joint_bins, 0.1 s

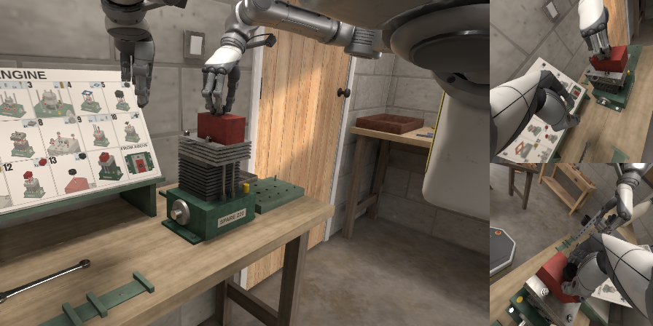R joints 83 47 -65 97 117 -68 -41, 613 -30 320, 0 -1 -100, -26 96 -1, 42, tips 14 22 134, 25 80 135, 6 80 135, -11 43 71. L joints 83 78 -75 129 75 -53 43, 595 194 351, 0 0 -100, -82 58 0, 11, tips 15 -31 134, 17 -70 136, 7 -47 80, -11 -44 71. Torso joints 702. Base. Camera 42 512 422, 64 -71 -29, -73 -68 6

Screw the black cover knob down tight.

128 124 130 122 131 119 117 103 128 128 128 128 128 128 128 128 128 128 128 128 128 128 128 128 128 128 128 29 128 128 128 128 128 128 128 128 128 128 128 128 128 128 128 128
